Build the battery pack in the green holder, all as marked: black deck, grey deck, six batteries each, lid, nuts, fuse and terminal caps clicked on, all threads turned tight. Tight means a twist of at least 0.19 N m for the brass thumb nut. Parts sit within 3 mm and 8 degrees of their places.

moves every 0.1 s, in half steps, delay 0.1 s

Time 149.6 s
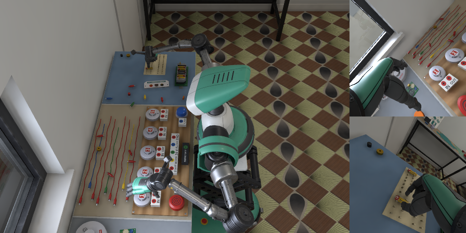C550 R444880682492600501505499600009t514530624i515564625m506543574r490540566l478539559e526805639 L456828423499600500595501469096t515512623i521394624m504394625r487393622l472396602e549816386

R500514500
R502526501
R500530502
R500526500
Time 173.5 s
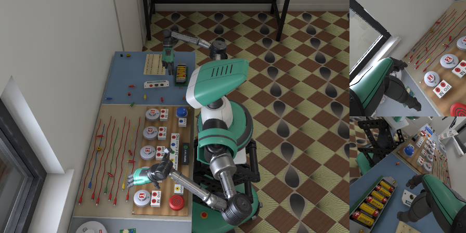C550 R479868656503600501501501400072t515504624i523591625m506591625r490541566l478539560e550827651 L456829434499600500595501470096t515512623i521394624m504394625r487393622l472396602e549817396

R410548458499492502500t500501500m500497500
R426548466500494502500t500499500
R444538474500496502500e444472497
R470520485e468482497
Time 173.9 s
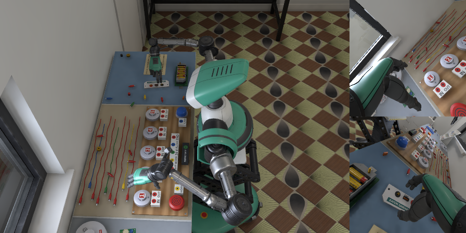C550 R461877647503600500507500400067t515507624i523589625m506589625r490541566l478539560e533819652 L456829434499600500595501469096t515512623i521394624m504394625r487393622l472396602e549817396

Re492492500
hold
R500500500500498502500
R500500500
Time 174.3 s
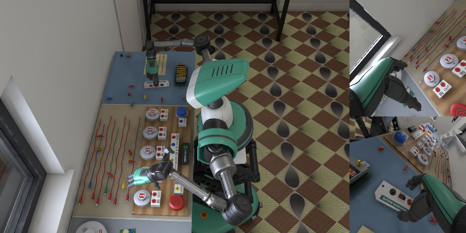C550 R457879645502600500507500400068t515505624i523589625m506588625r490541566l478539560e529816651 L456829434499600500595501469096t515512623i521394624m504394625r487393622l472396602e549817396

R500500500500500500500
R502502501
R502518501
R502536501
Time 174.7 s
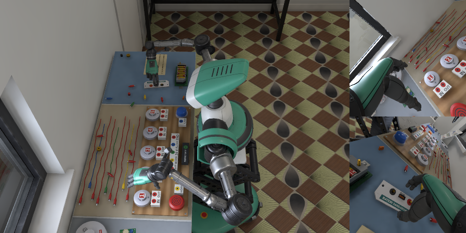C550 R457879645502600501508500400068t515505624i523589625m506588625r490541566l478539560e529816651 L456829434499600500595501470096t515512623i521394624m504394625r487393622l472396602e549817396

R502542501
R500536500e490496500
R500520500e494492499
hold
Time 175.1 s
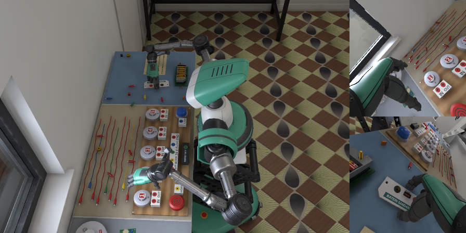C550 R458887646502600500508500400068t515505624i523589625m506588625r490541566l478539560e527817651 L456829434499600500595501469096t515512623i521394624m504394625r487393622l472396602e549817396

hold
Rm500501501
Rt500504500i500497500m500497501
Rt500510500i500491500m500492500
Rt500513500i500488500m500488500
